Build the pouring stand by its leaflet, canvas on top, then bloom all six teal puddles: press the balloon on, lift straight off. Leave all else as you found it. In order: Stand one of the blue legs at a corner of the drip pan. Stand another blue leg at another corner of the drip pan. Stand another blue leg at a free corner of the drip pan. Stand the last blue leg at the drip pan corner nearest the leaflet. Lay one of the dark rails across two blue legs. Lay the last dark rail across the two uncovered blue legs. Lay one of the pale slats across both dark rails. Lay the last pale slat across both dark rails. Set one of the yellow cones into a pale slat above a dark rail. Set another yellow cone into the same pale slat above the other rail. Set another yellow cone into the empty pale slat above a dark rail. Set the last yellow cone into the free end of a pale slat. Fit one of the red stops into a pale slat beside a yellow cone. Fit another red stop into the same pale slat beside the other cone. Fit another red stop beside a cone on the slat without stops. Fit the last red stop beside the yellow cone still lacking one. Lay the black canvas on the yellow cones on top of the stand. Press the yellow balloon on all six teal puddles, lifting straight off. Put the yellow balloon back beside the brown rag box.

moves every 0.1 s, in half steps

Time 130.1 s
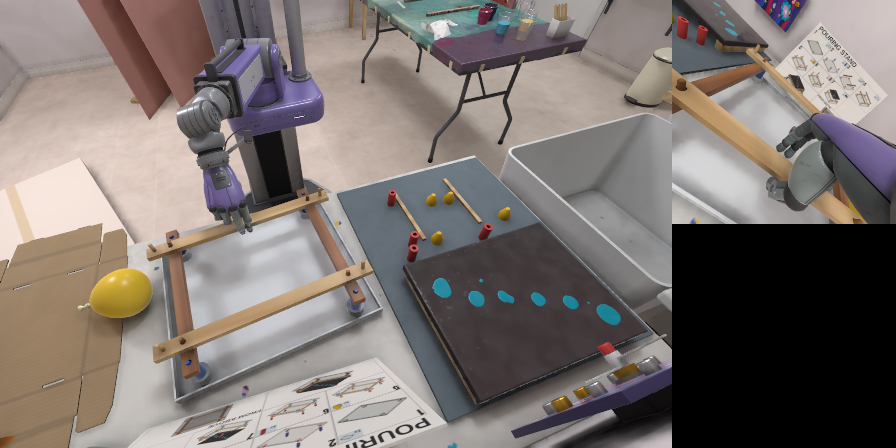C550 R441639367500600496541496409040t515519622i523574623m507574623r492530574l482529566e427593418

Rt500497500r499501503
Rr500501503l500502502
Rl500501501
Rl500501501
R500496500l500501502
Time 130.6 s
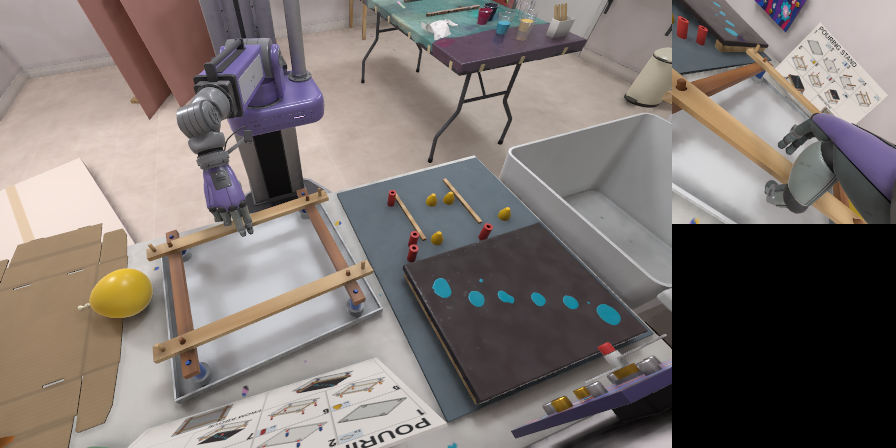C550 R441638367500600496541496409048t515516622i523579623m507579623r491531578l482531569e427593418

hold
R499496502
R499494502
R499490502
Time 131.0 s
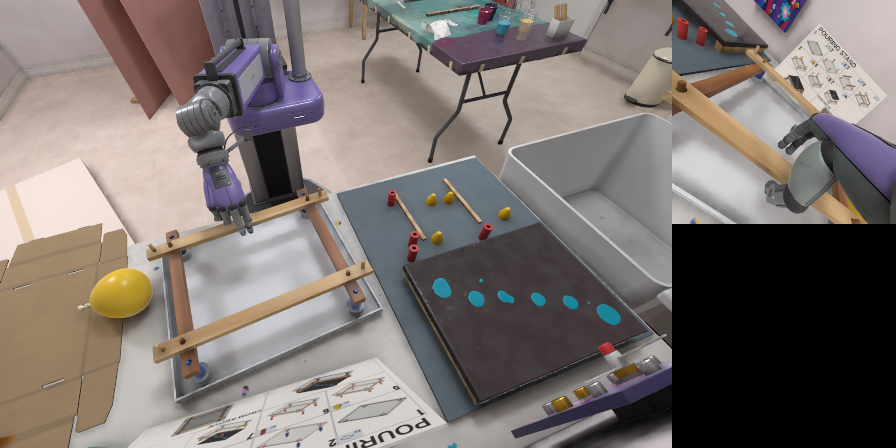C550 R441638367500600496541496409048t515516622i523579623m507579623r491532578l482532570e427593418

R500484500
R505474503
R522460506500498500500
R541452512
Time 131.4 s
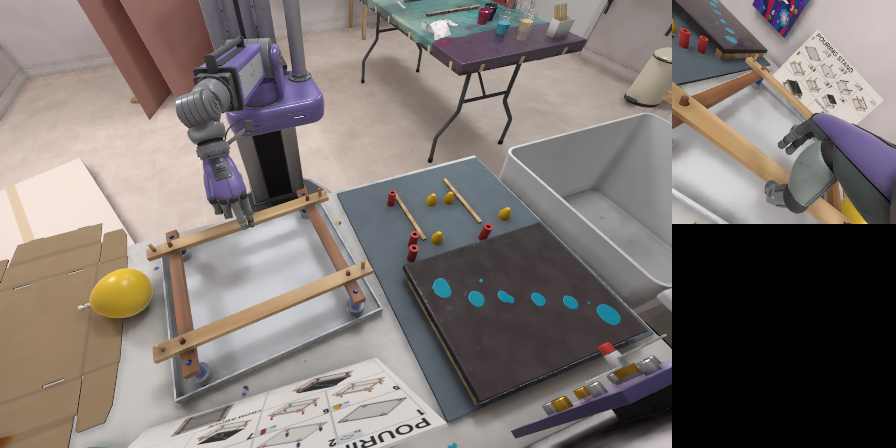C550 R444632368500600495541496409048t515516622i523579623m507579623r491532578l482532570e428589418

R565450517502496501500
R587456522
R601466525503496499500
R606476527501496498500
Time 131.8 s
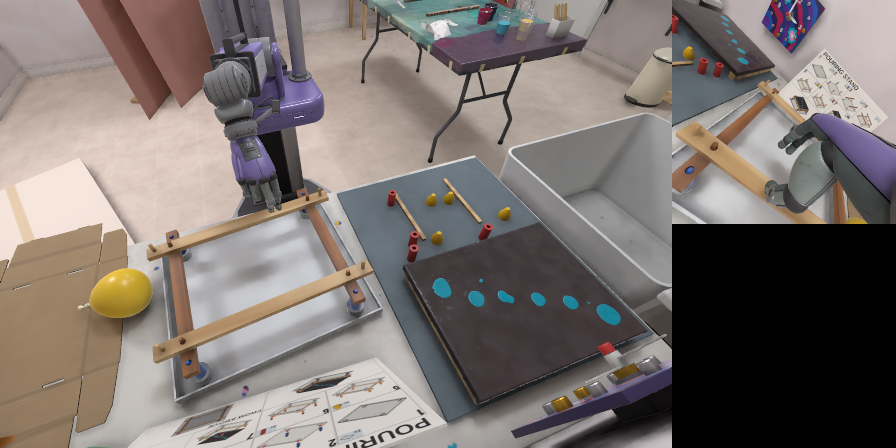C550 R461624373499600497543497410048t515516622i523579623m507579623r491532578l482532570e440582421

R608488528501494498500
R606494527
R606498527501496498500
R609502526501494498500
